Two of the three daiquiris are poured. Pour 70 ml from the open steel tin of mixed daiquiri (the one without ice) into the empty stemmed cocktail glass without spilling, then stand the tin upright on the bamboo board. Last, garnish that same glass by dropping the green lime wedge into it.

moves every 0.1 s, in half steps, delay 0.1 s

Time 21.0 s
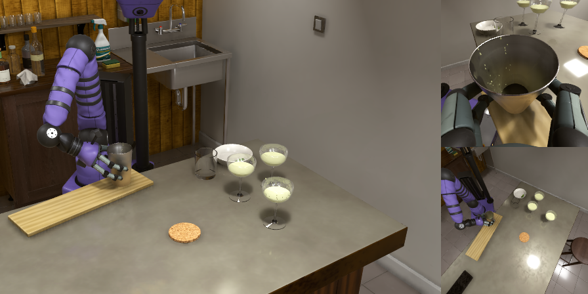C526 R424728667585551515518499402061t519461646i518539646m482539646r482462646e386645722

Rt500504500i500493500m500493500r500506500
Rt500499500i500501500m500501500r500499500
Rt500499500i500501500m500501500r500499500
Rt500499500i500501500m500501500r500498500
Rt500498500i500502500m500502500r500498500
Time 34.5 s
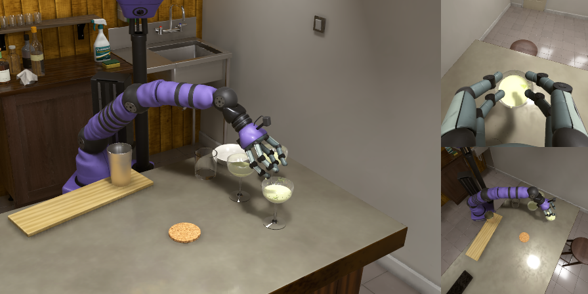C526 R543697622560567456444497418048t519467647i518531647m482531647r482469647e433670690

R449464538t500483499i500518499m500518499r500482499
R455474534t500483500i500518500m500519500r500481500
R465482527t500484500i500519500m500519500r500481500
R478490517t500483500i500518500m500518500r500482500
R490496507t500483500i500517500m500517500r500483500
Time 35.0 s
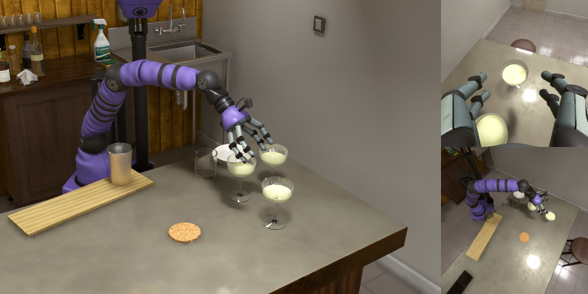C526 R532689630560566456444496417098t519443647i518557647m482557647r482443647e422660697

Rt500491501r500489500
Rt500495500
Rt500497499r500500499
Rt500499499
hold
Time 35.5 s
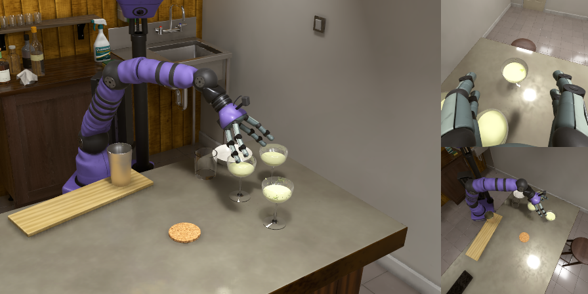C526 R531689631560567456444497417126t519426647i518574647m482575647r482426647e421659698

Rr500499500
R500500500
hold
hold
hold
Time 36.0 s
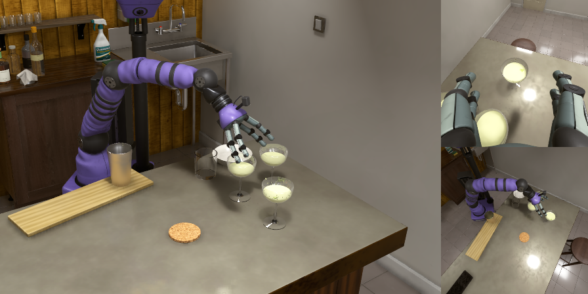C526 R531689631560567456444497417126t519426646i518574647m482574647r482426647e421659698

hold
hold
hold
hold
hold
